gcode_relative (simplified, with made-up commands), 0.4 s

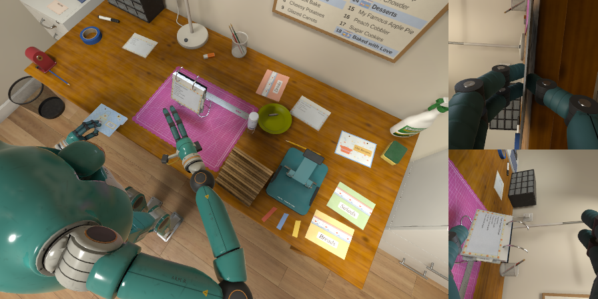R 397 -121 283, 47 87 -15, 17 8 98, 120, tips 0 -69 145, 12 68 146, -12 68 147. L 269 322 14, 97 -25 0, 0 -1 -100, 0, tips 0 10 145, 12 -4 146, -12 -3 146. Base. Camera 218 -458 948, 28 20 -94, 55 -83 -1

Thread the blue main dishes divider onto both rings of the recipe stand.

T2 G91 G1 X23.0 Y-19.0 Z67.3 A-1.2 B3.6 C1.0 S0.0
